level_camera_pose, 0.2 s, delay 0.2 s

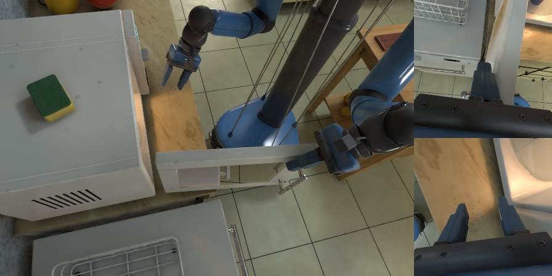R -66 693 523, -39 84 -36, -88 -46 -12, 51. L 240 535 187, -67 74 -12, -18 0 98, 0. Camera 755, 7 90 42, 100 -7 0
R484673381461584464412454488051 L560634297433574488482500598000

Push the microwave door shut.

R487673403476588459406467486094 L557635313431572494488497599000
